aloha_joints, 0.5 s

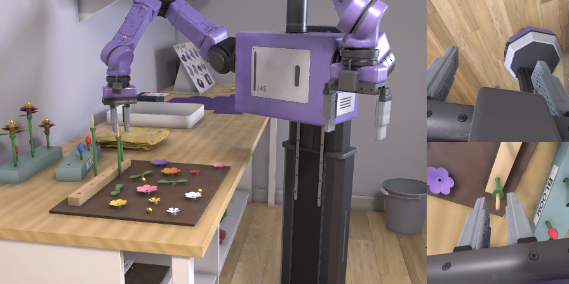R joints 163 48 3 118 102 69 -52, 427 -351 134, 0 0 -100, 87 -50 0, 24. L joints 155 -13 -36 103 49 -78 -21, 455 402 254, 0 0 -100, 0 -100 0, 94. Torso joints 712. Base. Camera 1353 845 484, -72 -64 -26, -67 74 0
[2.704, -0.225, -0.636, 1.795, 0.854, -1.353, -0.358, 1.00, 2.847, 0.844, 0.055, 2.066, 1.782, 1.202, -0.905, 0.25, 0.712, 0.000, 0.000, 0.000]

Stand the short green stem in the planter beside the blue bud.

[2.704, -0.225, -0.636, 1.795, 0.854, -1.353, -0.358, 1.00, 2.802, 0.855, 0.054, 2.070, 1.759, 1.155, -0.870, 0.25, 0.712, 0.000, 0.000, 0.000]
